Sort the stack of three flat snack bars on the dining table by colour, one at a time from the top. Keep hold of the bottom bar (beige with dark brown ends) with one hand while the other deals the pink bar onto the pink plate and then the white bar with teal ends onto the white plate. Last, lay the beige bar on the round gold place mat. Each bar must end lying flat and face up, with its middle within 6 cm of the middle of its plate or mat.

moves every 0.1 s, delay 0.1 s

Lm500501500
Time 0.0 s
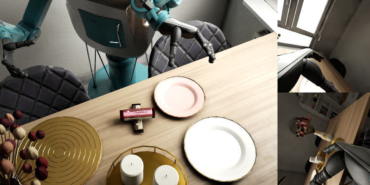C554 R405694427594483471479538410096t515488623i521606624m504606625e372744516 L537660393516538409401500483096t515512623i521394624m504394625e562622464

R501501500503499498500t500506501i500494501m500494500 L500501500501501500500t500494501i500506501m500506500
R503502499507498495500t500511501i500489501m500488500 L499502500503502500500t500489501i500511501m500512500
R506502499514496491500t500511501i500488501m500488500 L499504500505505500500t500488501i500512501m500512500
R509503499520495488500t500512500i500489500m500488500 L498505500507507500500t500488500i500512500m500512500
R512504500524494486500t500512500i500489500m500488500 L497508500509509500500t500488500i500511500m500512500
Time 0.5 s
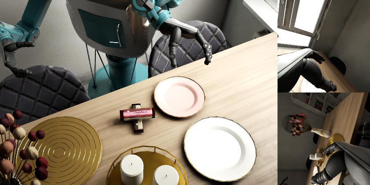C554 R407694427593478472487553416079t515499624i521593626m504594625e371744515 L537661393511543410401501488078t515500625i521407626m504406625e564622465

R513504500526494485500t500508500i500495500m500493500 L496510500512511500500t500493500i500504500m500507500
R514503500527494485500t500510500i500495500e498494487 L496512500513514500500t500490500i500505500m500504500
R514503501528495486500t500501500i500498500m500498500e499494486 L496512500513515500500t500498500i500502500m500502500
R515503501529495488500t500499500i500500499m500499500 L495514500513515500500t500498500i500504500m500503500
R515503501529495489500t501513498i500491499m500494499 L494514499513515500500t500490499i500507499m500505499
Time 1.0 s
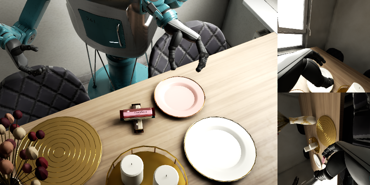C554 R414696427589468467513586451058t515511625i521584626m504585625e369740509 L534668393492561421401501511057t515488625i521417626m504416625e573629468

R515502502529496489500t500502500i500498500m500497500 L494515499512516500500t501477496i500514498m500508498
R516502502530496490500t500508499i500493500m500496500 L494516500512517501500t500502500i500499500m500500501
R517502502531496491500t499495500i500502500m500501500 L494517500511517501500m500497501
R517501502531496492500m500501500 L493518499511517501500
R518501502531497493500e504491481 L492519499510518500500m500499500
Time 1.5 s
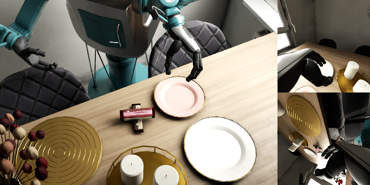C554 R422697428586472457532595503049t515516624i521579625m504581625e368735501 L530677394471576442408495540051t515485624i521420625m504419625e582641467

R519501502531497494500e506491480 L492520500509518500500
R521501503531497496500e506489480 L492522500508518500500
R521500502531498497500e506488480 L491523499507519500500
R522500502532499498500e507488480 L490524499506519500500
R524501502532499499500e509488479 L489525499505519500500
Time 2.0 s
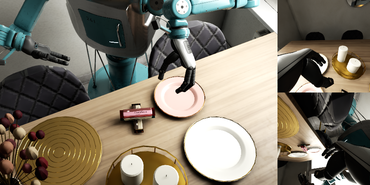C554 R433698429586491450539574554053t515513624i521581625m504581625e370730491 L524689394455583467427487567054t515488624i521419625m504419625e589657464

R526501502532500501500e511488479 L488526499504519499500
R528501502531501502500e510486480 L487527499503520498500
R530502501531503504500e504482482 L486528499501520496500
R532503500531504505500e500476482 L485529498499520496500
R536504500530507506500e497472482 L484529498498519495500
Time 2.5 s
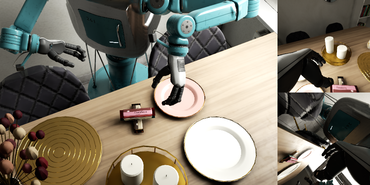C554 R448700429585523452539533586053t515513624i521581625m504581625e374723481 L517703395451586489454485588054t515488624i521419625m504419625e591664463

R538505499529510507500e503474482 L484528499498517494500
R540508498528513508500 L484526499497515494500
R544511497525516509500 L486522499496513494500
R545515495522520509500 L488519500496510494500
R545518492518524508500 L489516500497508495500
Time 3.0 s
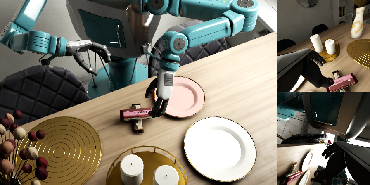C554 R469706428568558455557497582053t515513624i521581625m504581625e379711471 L509717395459591498480494598054t515488624i521419625m504419625e590672456

R543523489514527507500 L490512500497506496500
R541527487510529506500 L492509500497505497500
R535530485506530503500 L494507501498504497500
R530532484502530501500e518506497 L496506501499503498500
R524531486499527500500e515504498 L497504501499502498500
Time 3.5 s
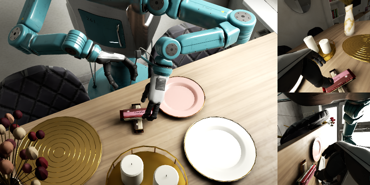C554 R488721421535574443590490542053t515513624i521581625m504581625e390709466 L505722395465593497490499599054t515488624i521419625m504419625e588681451

R518527490497522499500e512504499 L498503501
R512521493496516498500e510507501
R509516496497511498500e509509502
R506511498498508499500e506506501
R504506500498505499500e503502500
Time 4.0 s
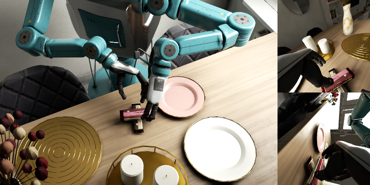C554 R495733416516571432599489512053t515513624i521581625m504581625e396712465 L505724395466594497491500600054t515488624i521419625m504419625e587683450

R502503500
R500501500
hold
hold
R500501499 L499500500t500499500i500501500m500501500
R502505497 L496499502t500497500
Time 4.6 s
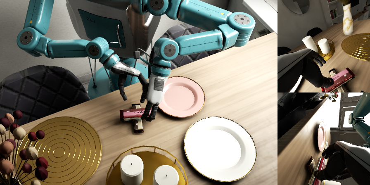C554 R496734416514570430599489509053t515513624i521581625m504581625e397712465 L505723395466594497491500600054t515488624i521419625m504419625e587683450

R504511493t500503500i500497500m500497500 L492498504t500492500i500505500m500502500
R505519489500501501500i500498500m500499500 L487500507t500498500i500502500m500501500
R504524487t501508500i500495500m500498500e508506502 L484504509t500493499i500505499m500504499
R503520490t500504500m500496500e505504501 L487514507t500502500i500499500m500501500
R501512494t500508500i500492500m500490500 L493523504t500501500i500501500m500502500
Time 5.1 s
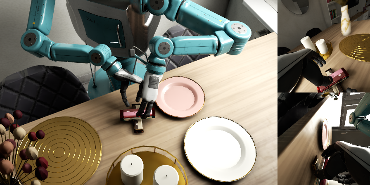C554 R498741412513571430599490508047t515517624i521578625m504580625e400715466 L500724398466594497491500600045t515482624i521423625m504421625e584691445

R500505497t500510500i500489500m500488500 L498526503
Rt500503500i500496500m500495500 L499524502t500498500i500502500m500502500
Rt500503500i500498500m500500499 L500517501t500492500i500507500m500507500
Rt501509498i500495499m500500499 L500510500t500489500i500512500m500512500
Rt501514497i500492498m500498499 Lt500499500i500501500m500501500
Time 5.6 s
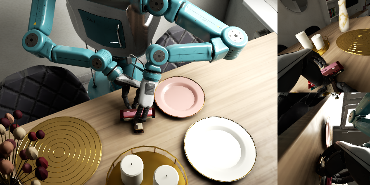C554 R498744410513570430599490508031t515524624i521570625m504570625e401715466 L498735399466594497491500600040t515480624i521426625m504425625e583695445

Rt501512497 L500501500t500494499i500503499m500501499
Rt502513497i499489498m500496500 L500501500t501488497i500506498m500502498
Lt501484496i500510498m500505499
Rt502513497i500489497m500497499 Lt501487497m500505499
Rt502514497i500488497m500496499 Lm500505499
Rm500497499
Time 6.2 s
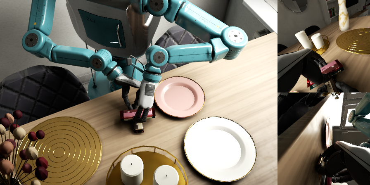C554 R498744410513570430599489508026t515527624i521568625m504567624e401715466 L498736399466594497491500600028t516474624i521431625m504430625e583696446

R500501500 Lt500487497
L500500499
L501496498t500489497i499507498m500504499
L503490496t500490497
L511484494500501500500t501491498
L520481492500502500500i500506499m500503499
L530484495500504500500
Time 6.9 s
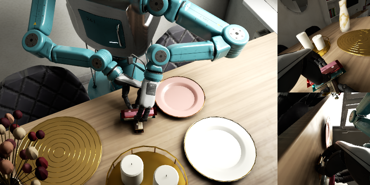C554 R498744410513570430599489508026t515527624i521568625m504567624e401715466 L500732398466594497492500600028t515474624i521432625m504430625e584692447

L537488500500507500500i500505499e513419539
L542493509500510500500t501491498e505418548
L546497518499513500500
L544502526499516501500
L537505530499516501500
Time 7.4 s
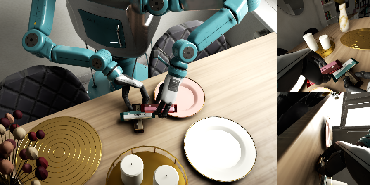C554 R498744410513570430599489508026t515527624i521568625m504567624e401715466 L519728400466594502507500600028t515474624i521431625m504430625e589654467

L531507529498515500500e455435500
L525509530498515500500e459453488
L520512531499514500500
L515513528500511501500
L510513521501508501500
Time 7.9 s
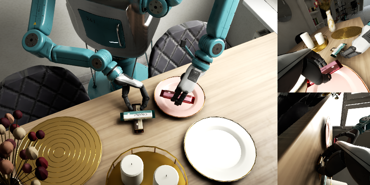C554 R498744410513570430599489508026t514527624i521568625m504567624e401715466 L536732417467594508533503594028t515474624i521431625m504430625e573629472

L505512513501505500500
L502510506500503500500
L500505502500502500500
hold
Rt503515496i500489497m500497499
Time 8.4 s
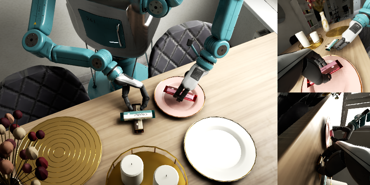C554 R498744410513570430599489508026t514527624i521568625m504567624e401715466 L539737423467594511541503591028t515474624i521431625m504430625e575631470

hold
L500501500
L500504500t500492498
L500507500
L500511500
L500513500
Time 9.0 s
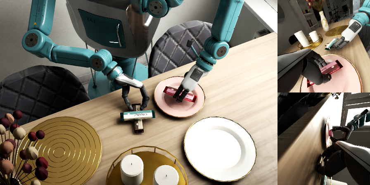C554 R498744410513570430599489508026t515527624i521568625m504567624e401715466 L539739423468594512541503591029t515474624i521432625m504430625e576632470

L500510500
L501505500t500494499i500504499m500502499
L501503500t500498500i500501500m500501500
Lt500501500i500499500m500499500
Lt500501500i500498500m500498500
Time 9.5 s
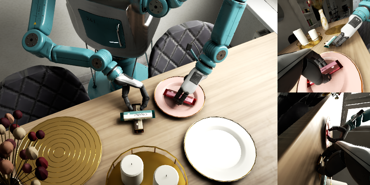C554 R498744410513570430599489508026t515527624i521568625m504567624e401715466 L539743423468594512541503591029t515475624i521432625m504430625e580637470

Lt500502500i500498500m500497500
Lt500502500i500497500m500497500
Lt500505500i500496500m500495500
Li500496500m500494501
Lt500504500i500497500m500495501
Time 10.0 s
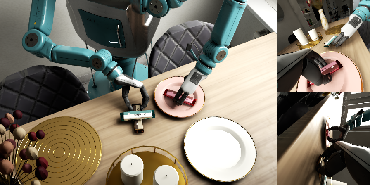C554 R498744410513570430599489508026t515527624i521568625m504567624e401715466 L539743423468594512541503591037t515479624i521427625m504426625e580637470

L500499499t500503500i500497500m500495501
L499494499t500504500i500496500m500494500
L498488496m500497500
L496480490m500501500
Rt504514496m500496499 L492475481500499500500
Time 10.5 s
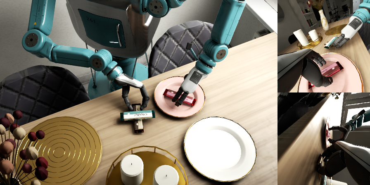C554 R498744410513570430599489508026t515527624i521568625m504567624e401715466 L539740423468594512541503591049t514484624i521422625m504419625e578635470

L484474471500495500500
L477477463500490500500m500501500
L473482463500486500500
L471488468501484500500
L467493475502482500500e550565504
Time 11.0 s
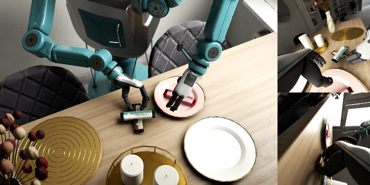C554 R498744410513570430599489508026t515527624i521568625m504566625e401715466 L531729409467594509532502595049t514485624i521421625m504421625e572629467

R500501500500500500500 L463495479501482500500e542577486
L460498482500482500500e524576467
L459502489500483499500e509580455
L467505496500487499500
L476507499500491500500
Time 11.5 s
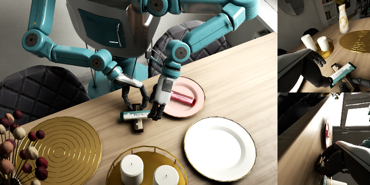C554 R498744410514570430599489509026t515526624i521568625m504566625e401715466 L509727397466594500499500600049t515485624i521421625m504421625e589666456

L485506500
L491504501
L496503501
hold
L500501500
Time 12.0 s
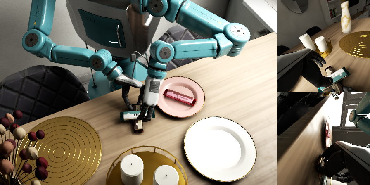C554 R498744410514570430599489509026t515526624i521568625m504566625e401715466 L501729397466594497491500600049t515485624i521421625m504421625e585693448

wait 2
L498502501
L496506502
L494512504
L493519505500501500500t501498500i500501500m500502500
L494522504t501497500m500501500
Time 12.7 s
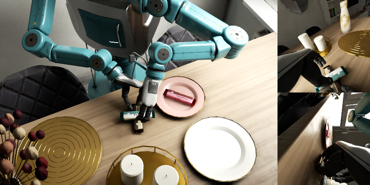C554 R498744410514570430599489509026t515526624i521568625m504566625e401715466 L500731398466594497491500600049t515485624i521421625m504421625e584697447

L496520503t500499500m500501500
L498515502t500495500i500506500m500506500
L499509501t500489500i500511500m500512500
L500504500t500489500i500511500m500511500
L500503500t500498500i500501500m500501500
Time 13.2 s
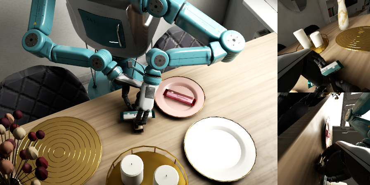C554 R498744410514570430599489509026t515526624i521568625m504566625e401715466 L498740399466594497492500600036t515479624i521428625m504428625e583702448

Lt500496499i500501499m500500499
Lt501491498i500504499m500501499
hold
Lt500491498i500505499m500504500
hold
Li500505499
hold
L501498499
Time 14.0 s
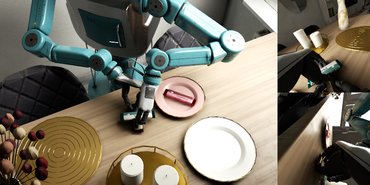C554 R498744410514570430599489509026t515526624i521568625m504566625e401715466 L498740399466594497492501600028t515475624i521432625m504431625e583702448

L502492497
L508484491t500493498i499504499
L515479486t500495499i499503499m500503499
L526479479500497500500
L536482473499493500500
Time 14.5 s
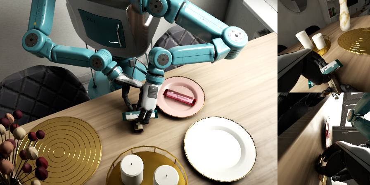C554 R498744410514570430599489509026t515526624i521568625m504566625e401715466 L501734396466594497492500600029t515475624i521432625m504431625e584695448

L543486471499489500500i500503500
L546490472499487500500
Rt502514497m501496498 L550494474499485500500
L552497476498483499500
L552500479498481499500
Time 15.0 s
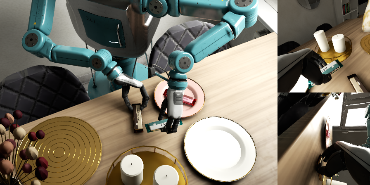C554 R498744410514570430599489509026t515526624i521568625m504566625e401715466 L524728381467594490473501596029t515475624i521432625m504431625e588664455

L552503480498480499500
L553505482499481499500
L553507485499482499500t500493499i500504499
L549509488499484499500
L544511490499487499500t500494499i500503499
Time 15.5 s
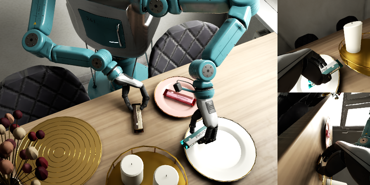C554 R498744410514570430599489508026t515526624i521568625m505566624e401715466 L552729371474594477442504582029t515475624i521432625m504431625e588659459

R500502499 L536512493499490499500
L527513496499493499500
L517512498500495499500
L509510499500497499500
L503506499
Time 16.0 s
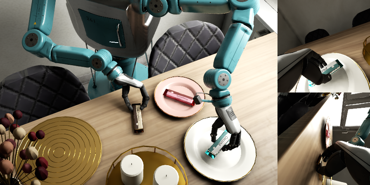C554 R498744410514570430599489508026t515526624i521568625m505566624e401715466 L569735367479594472429505571029t515475624i521432625m504431625e588661458

L500503500
L500501500
hold
hold
L500502500
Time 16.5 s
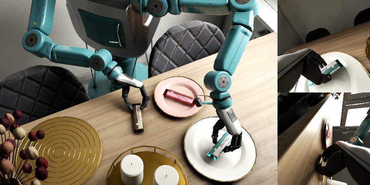C554 R498744410514570430599489508026t515526624i521568625m505566624e401715466 L570737367480594472429506570029t515475624i521432625m504431625e588662458

L500506500
L500511499
L500513499
L499511500
L500507500t500495499m500502500
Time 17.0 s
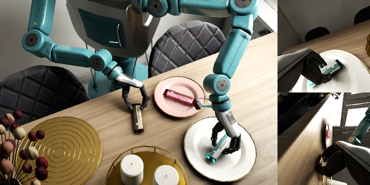C554 R498744410514570430599489508026t515526624i521568625m505566624e401715466 L570742367480594472429506570029t515475624i521432625m504431625e589664457

L500504500t500498500i500501500m500501500
Lt500501500i500499500m500499500
L500502500t500501500i500499500
Lt500502500i500498500m500498500
Rt504515496 Lt500502500i500498500m500498500
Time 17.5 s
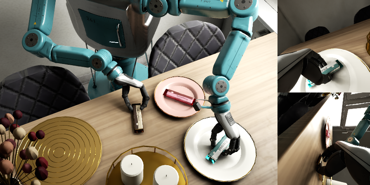C554 R498744410514570430599489508026t515526624i521568625m505566624e401715466 L570743367480594472429506570032t515477624i521430625m504430625e589666457

Lt500505500i500496500m500495500
Lt500505500i500496500m500493500
Li500496500m500494500
L500500500i500498500m500496500
L500496500t500508500i500493500m500494500
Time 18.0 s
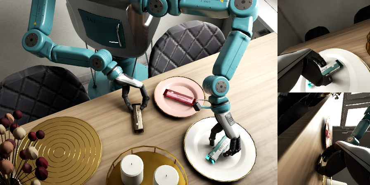C554 R498744410514570430599489509026t515526624i521568625m505566624e401715466 L570743367480594472429506570043t515482624i521425625m504423625e589666457

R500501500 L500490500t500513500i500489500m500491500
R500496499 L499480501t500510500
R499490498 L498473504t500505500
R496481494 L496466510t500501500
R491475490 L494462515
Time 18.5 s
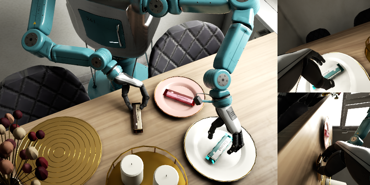C554 R498741410513571430599490508025t517526624i521568625m505566624e401714466 L569734368480594471429506570065t515493624i521414625m504414625e588660459

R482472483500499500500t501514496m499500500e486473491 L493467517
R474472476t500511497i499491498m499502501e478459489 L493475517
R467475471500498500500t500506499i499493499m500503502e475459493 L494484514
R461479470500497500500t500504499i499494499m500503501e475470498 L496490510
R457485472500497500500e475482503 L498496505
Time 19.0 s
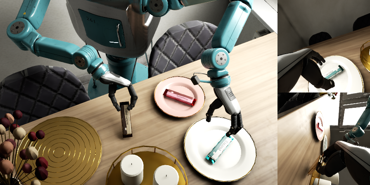C554 R485728398515571431599490511025t516527624i521569626m504565624e393699462 L566720376480594471429506570065t515493624i521414625m504413625e585647467

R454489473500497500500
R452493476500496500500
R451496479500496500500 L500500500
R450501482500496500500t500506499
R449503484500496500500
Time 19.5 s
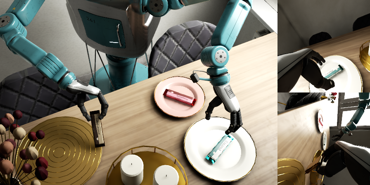C554 R460723386519571432598489517026t516526624i521569626m504566624e381695464 L566719377480594472429506570065t515493624i521414625m504413625e585645469

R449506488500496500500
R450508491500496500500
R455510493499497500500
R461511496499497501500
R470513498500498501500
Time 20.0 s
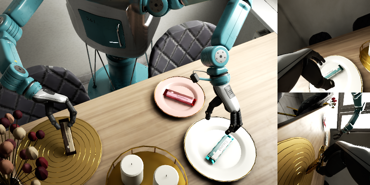C554 R435727381525570433596489524026t516526624i521569626m504566624e374700469 L566719377480594472429506570065t515493624i521414625m504413625e585645469

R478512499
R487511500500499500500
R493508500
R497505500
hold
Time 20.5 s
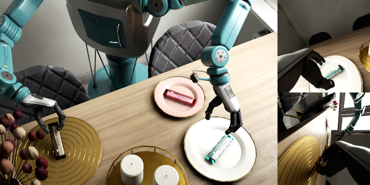C554 R426732381526570434596489526026t516526624i521569626m504566624e372703471 L566719377480594472429506570065t515493624i521414625m504413625e585645469

hold
hold
R500506500
R500512499
R501520499t500505499
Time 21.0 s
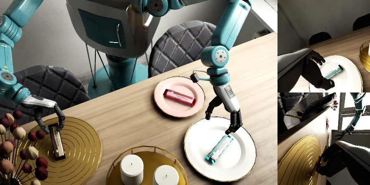C554 R426734381526570434596489526026t516526624i521569626m504566624e372703471 L566719377480594472429506570065t515493624i521414625m504413625e585645469

R501523499
R500519500
R500511500t500504499i500496499
R500505500t500501500i500499500
R500503500t500499500i500501500
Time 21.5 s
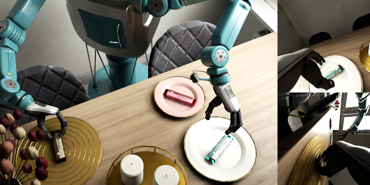C554 R426743380526570434596489526027t515526624i521569626m504566624e374707472 L566719377480594472429506570065t515493624i521414625m504413625e585645469

Rt501499500i500501500m500502500
R500502500t501498500i500502500m500503500
Rt501498500i500503500m500504501
Rt500494500i500506500m500508501
Rt500494500m500509501
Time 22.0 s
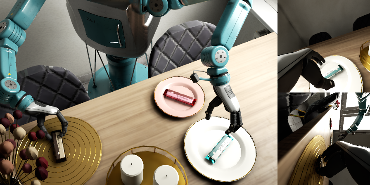C554 R426743380526570433596489526032t515523624i521573626m504569624e375708472 L566719377480594472429506570065t515493624i521414625m504413625e585645469

Rm501509501
Rm500503501
Ri500499499m500499500
R500496500t500494500i500505500m500504500
R500491500t500489500i500510500m500509500
